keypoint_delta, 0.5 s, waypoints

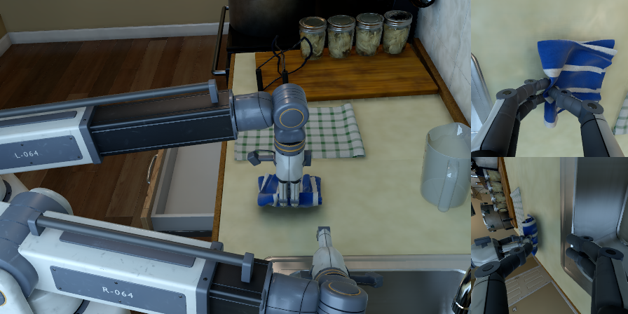R 111 710 606, 3 53 85, -3 85 -53, 50, tips 0 -34 145, 12 33 147, -12 33 146. L 68 726 785, 1 100 10, 12 -10 99, 0, tips 0 6 143, 12 -7 145, -12 -8 145. Camera 1693, -4 61 79, 100 7 0

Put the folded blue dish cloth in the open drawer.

R499500499501503499501496503t500500500i500500500m500500500 L492418528499501497498500497t500491496i500508497m500509497
